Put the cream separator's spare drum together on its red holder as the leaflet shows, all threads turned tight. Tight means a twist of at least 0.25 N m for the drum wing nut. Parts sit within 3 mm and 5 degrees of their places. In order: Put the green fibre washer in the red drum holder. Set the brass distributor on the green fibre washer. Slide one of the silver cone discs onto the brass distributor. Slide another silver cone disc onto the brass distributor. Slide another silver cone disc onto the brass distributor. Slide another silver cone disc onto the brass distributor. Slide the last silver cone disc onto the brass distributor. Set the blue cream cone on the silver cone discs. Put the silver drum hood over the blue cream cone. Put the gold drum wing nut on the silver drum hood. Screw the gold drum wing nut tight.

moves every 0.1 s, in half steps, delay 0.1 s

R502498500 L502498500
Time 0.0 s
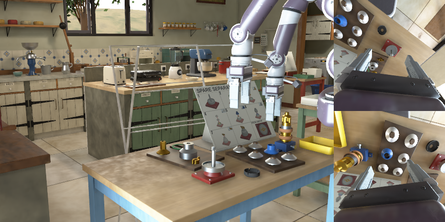C511 R606574592499600500448500414094e632453585 L562553541500600500448500415094e599443513

B502503501
B508511505
B516521510
B523531514
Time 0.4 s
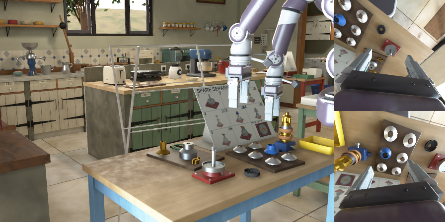C511 R601574590499600500449499414094e625453583 L558552538499600500449499414094e594443510

B529539517
B534545520
B536549522
B536550522
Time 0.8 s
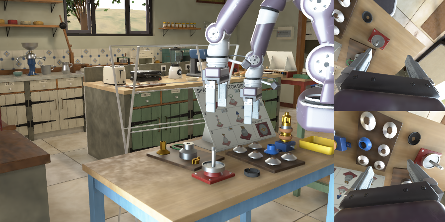C511 R577574578499600500454500411094e607453575 L537553524500600500454500411094e579443501

B535549521
B533545520
B529539518
B523531514
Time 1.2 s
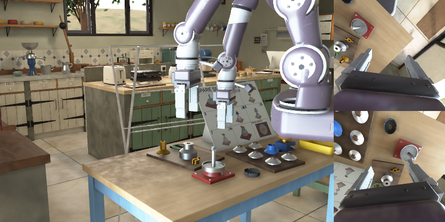C511 R550574562500600500460500408094e580453560 L513553505500600500459500409094e557443485

B516521510
B508510505
hold
hold
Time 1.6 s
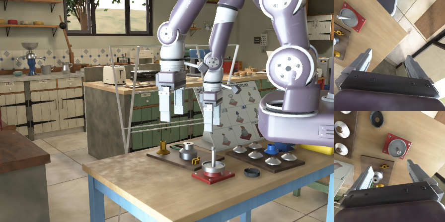C511 R540574556500600500462500408094e568453553 L505553498500600500462500408094e547443477

hold
hold
hold
hold
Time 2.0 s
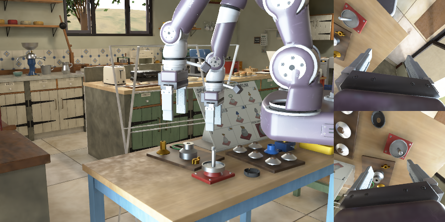C511 R541574556499600500462500408094e568453553 L506553498500600500462500408094e547443477

hold
hold
R494502520500504500460
R482506541500510500460
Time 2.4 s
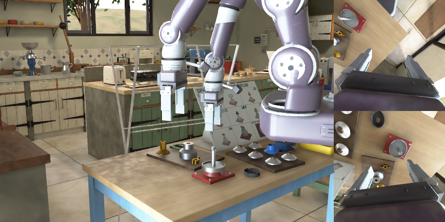C511 R540574558499600500461500408092e567453554 L506552498500600500462500408094e547443477

R473508561500516500460
R465510575500520500463
R461512584500520500500
R460512589502522502500
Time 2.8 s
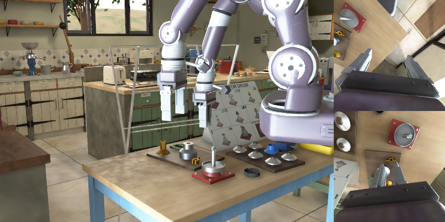C511 R533577573500600499449499414024e563458564 L505553498500600500462500408094e547443477

R463512590502522502500
R461514591502522502500
R459514591502522500500
R458512589502522500500
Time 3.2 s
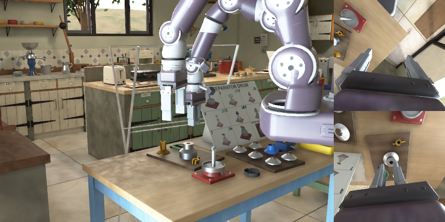C511 R525580591500600500436500423024e560463573 L505553498500600500462500408094e547443477

R460512589502522502500
R460516589502522502500
R465528582502520502500
R470542568502518502500
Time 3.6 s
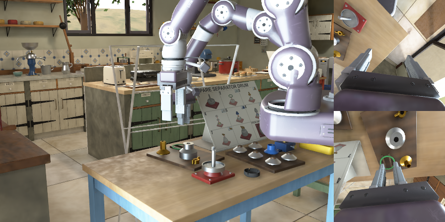C511 R516584611500600500425500434024e556473584 L505553498500600500462500408094e547443477

R479556546502512502500
R489564523
R497552507502502502500
R502532498
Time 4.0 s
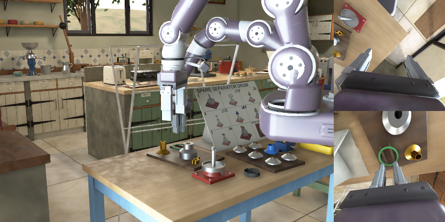C511 R512596619500600500420500440024e552488591 L505553499500600500462500408094e547443477

R501514496
R502504498
R502500500500500500500
R502500500
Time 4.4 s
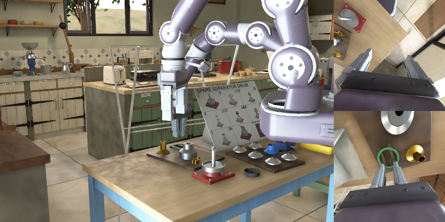C511 R512599619500600500420500440024e551491592 L505553498500600500462500408094e547443477

hold
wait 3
R502496498
R503496495
hold
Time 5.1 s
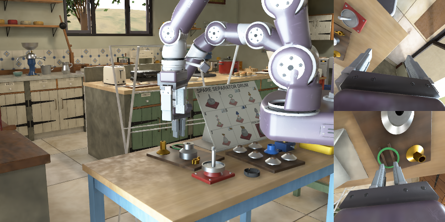C511 R512599619500600500420500440024e551491592 L505553498500600500462500408094e547443477

hold
hold
R507516494
R514534491
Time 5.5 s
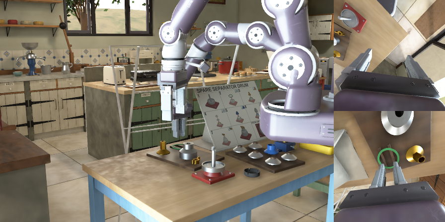C511 R513600619500600500420500440024e551491592 L505553498500600500462500408094e547443477

R512542491
R505540497
R502530498
R502518498
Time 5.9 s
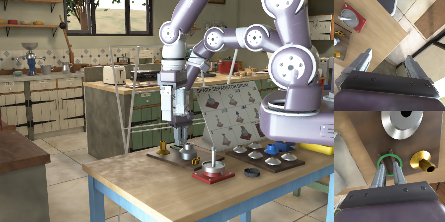C511 R514609618500600500420500440024e550497592 L505553498500600500462500408094e547443477

R502508498
hold
R502498500
hold
R502498500500500500516
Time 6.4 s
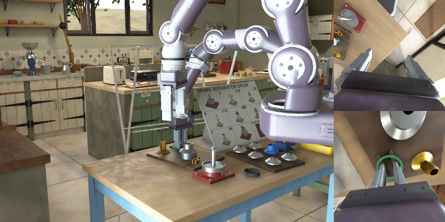C511 R514611618500600500420500440024e550499593 L505553498500600500462500408094e547443477

hold
hold
hold
R502494498
R502476498
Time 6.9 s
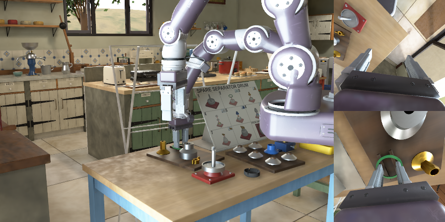C511 R514611618500600500420500440036e550499593 L505553498500600500462500408094e547443477

R502454498
R504430489
R509416477
R518422453
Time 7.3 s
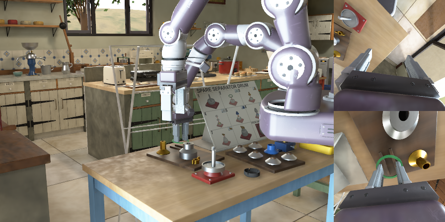C511 R515599616500600500420500440036e552486590 L505553499500600500462500408094e547443477

R527438428
R533460411
R536478404
R536488402
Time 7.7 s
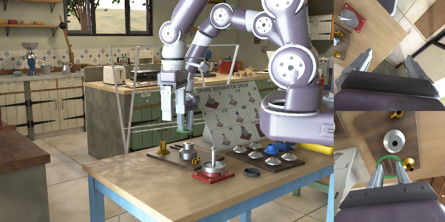C511 R520588600499600501420500440036e555472579 L506553498500600500462500408094e547443477

R538490402
R538490402
R538490402
R540490401
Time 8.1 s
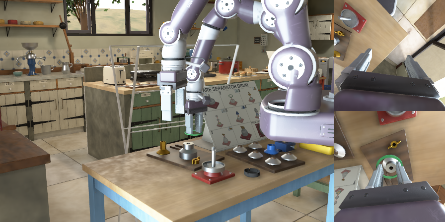C511 R527586582499600501420500440036e557467570 L505553498500600500462500408094e547443477

R540490401
R538490402
R536490404
R535496410
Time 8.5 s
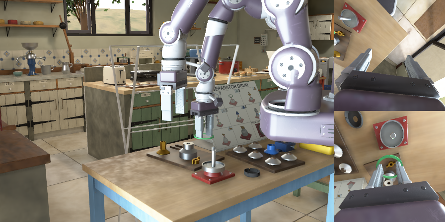C511 R534584560499600501420500440036e559462556 L505553498500600500462500408094e547443477

R530506424
R520530452
R510552479
R503562495500500500500
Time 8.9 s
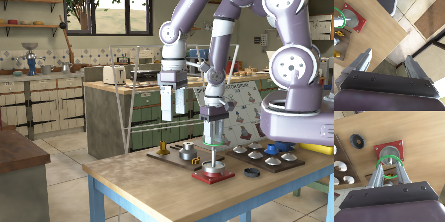C511 R540588544500600500420500440036e557465545 L506553498500600500462500408094e547443477

R502560500
R502546500
R504530499
R504516499
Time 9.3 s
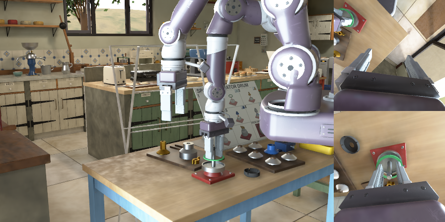C511 R540600544500600500420500440036e551475545 L505553498500600500462500408094e547443477

R504506499
R502502500
hold
hold
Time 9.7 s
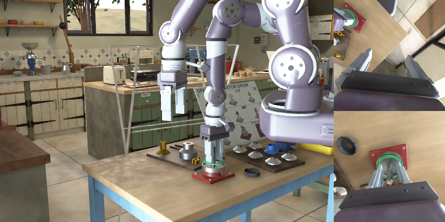C511 R540602544500600500420500440036e551476544 L505553498500600500462500408094e547443477

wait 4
R502500502
hold
hold
hold
R502508502
R502520502
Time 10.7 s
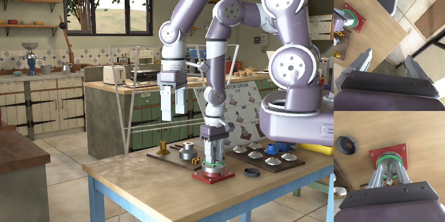C511 R540603544500600500420500440036e550477545 L505553498500600500462500408094e547443477

R502520502
R500512502
R502508500
R502510500500500500490
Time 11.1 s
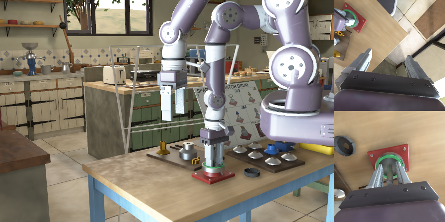C511 R540605544500600500420500440036e550479545 L506553498500600500462500408094e547443477

hold
R500504500
L502498500
hold
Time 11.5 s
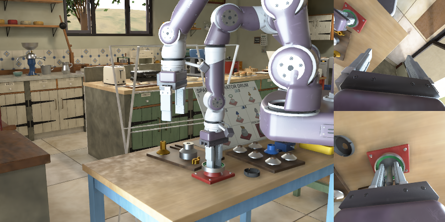C511 R540607544500600500420500440026e550481545 L505553498500600500462500408094e547443477

hold
hold
hold
R500476500
R502450500
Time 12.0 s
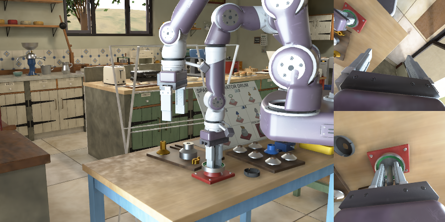C511 R540606544500600500420500440026e550480545 L505553498500600500462500408094e547443477

R504426499
R499414504
R483422524
R466442549500500500518
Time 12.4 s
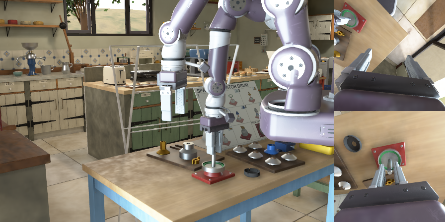C511 R540592545499600500420500440026e557467546 L505553498500600500462500408094e547443477

R452472568
R442496580
R437506586
R437506586
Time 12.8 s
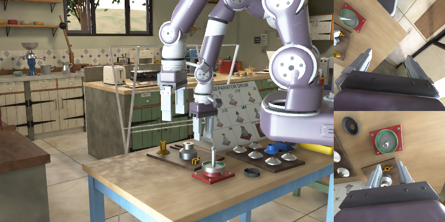C511 R528585561500600500420500440044e556465558 L505553498500600500462500408094e547443477

R439506583
R439506583
R439506585
R439508585
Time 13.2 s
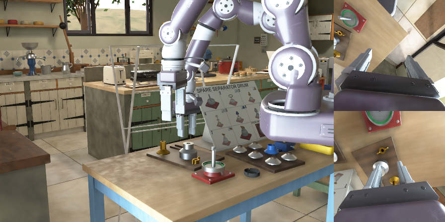C511 R516586577500600500420500440044e553471566 L505553498500600500462500408094e547443477

R439508585
R439508583
R445512576500502502500
R455520563
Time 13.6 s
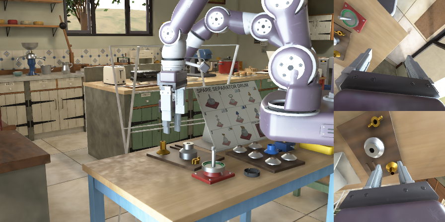C511 R503588595500600500420500440044e548481576 L505553498500600500462500408094e547443477

R472526541
R489528517
R497518505
hold
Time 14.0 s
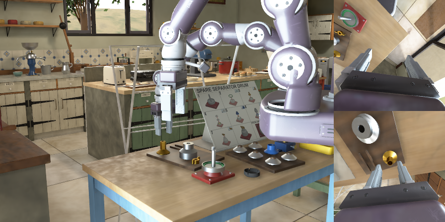C511 R496593605500600500419500441044e545492581 L505553499500600500462500408094e547443477

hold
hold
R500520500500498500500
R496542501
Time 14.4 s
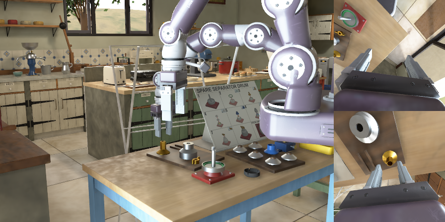C511 R496594605500600500419500441044e545493582 L505553498500600500462500408094e547443477

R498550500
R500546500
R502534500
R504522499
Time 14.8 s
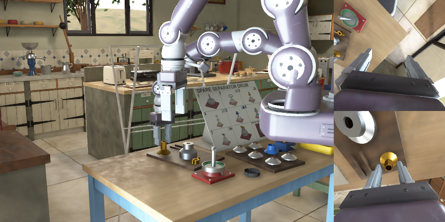C511 R495605605500600500420500440044e543504583 L505553498500600500462500408094e547443477

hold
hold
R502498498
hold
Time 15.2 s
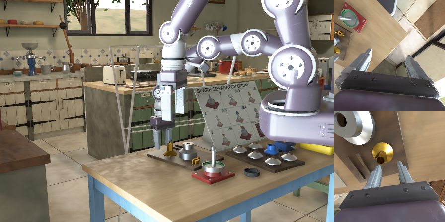C511 R495607605500600500420500440044e543505583 L505553498500600500462500408094e547443477

hold
R502498500
R502486500
R502466500
R509448494
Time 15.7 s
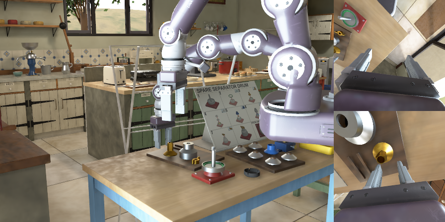C511 R495604605500600500420500440044e543502582 L505553498500600500462500408094e547443477

R521442485500502500500
R532462477
R537502473500502498500
R530534479500502498500
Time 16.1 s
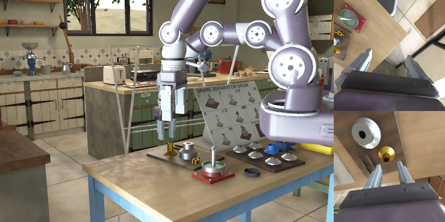C511 R501598601500600500419500441044e545491580 L506553498500600500462500408094e547443477

R514546491500502500500
R503540497
R502526500
R502514500
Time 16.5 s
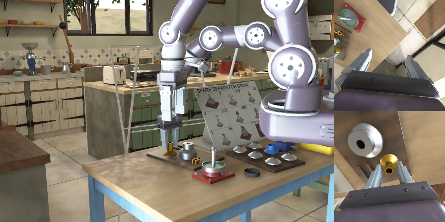C511 R502606600500600500418500442044e544496581 L505553498500600500462500408094e547443477

hold
hold
R502498498
hold
hold
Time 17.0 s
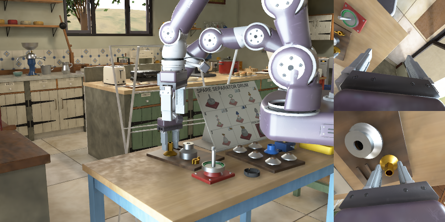C511 R502608600500600500418500442044e544498581 L505553498500600500462500408094e547443477

R502498500500500500470
hold
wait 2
R502494500
R502476500
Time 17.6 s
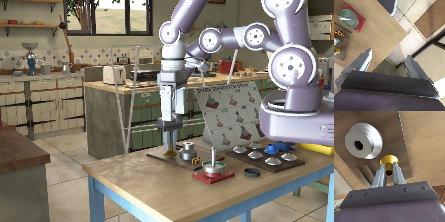C511 R503608600500600500418500442022e544498581 L505553498500600500462500408094e547443477

R502452498500500500490
R505426493500498500500
R511410485500496500500
R527414463500490500500
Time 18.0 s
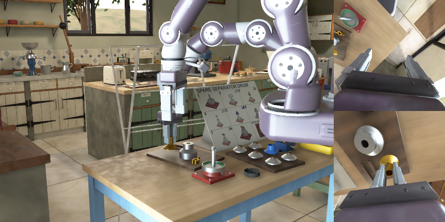C511 R503598600499600500419500442022e546490580 L505553499500600500462500408094e547443477

R540430442500484498500
R551452427500480498500
R558472418500478498500
R561484415500476498500
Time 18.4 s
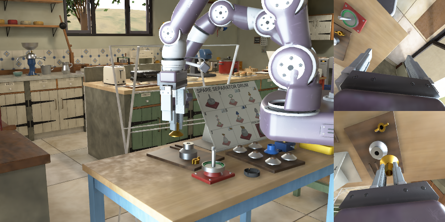C511 R512583586499600501427500432022e554470569 L505553498500600500462500408094e547443477

R563486412498476498500
R563486412498476498500
R561488415500476498500
R561488415500476500500e520468451 Le498502500
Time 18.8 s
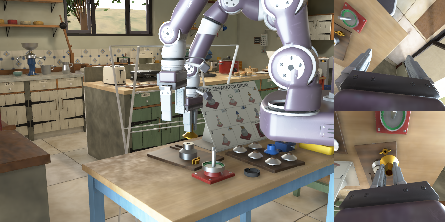C511 R525580567500600501440500420022e560462558 L505553498500600500462500408094e547443477

R561488415498478500500
R558490420498478498500
R552494431500480498500
R535508455500488498500
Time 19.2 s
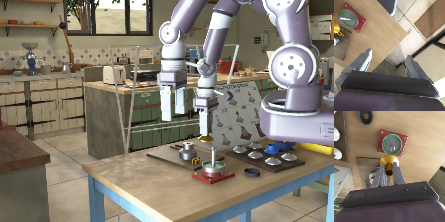C511 R537578549499600501454500411022e564457548 L505553498500600500462500408094e547443477

R516518478498494498500
R507514492
hold
hold
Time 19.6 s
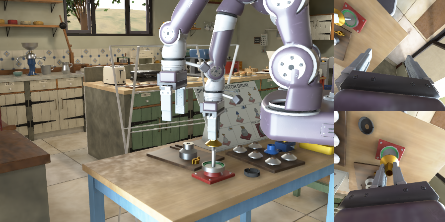C511 R540581545500600500458500409022e563459546 L505553498500600500462500408094e547443477

hold
R504516499
R502532500500498502500
R500538500
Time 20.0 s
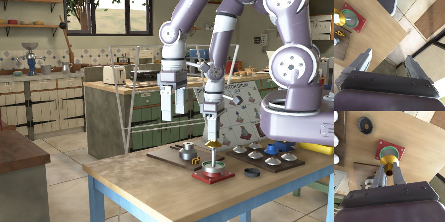C511 R540583545500600500458500409022e562460546 L505553498500600500462500408094e547443477

R504540499
R504542499500500500500
R504540501
R502538502
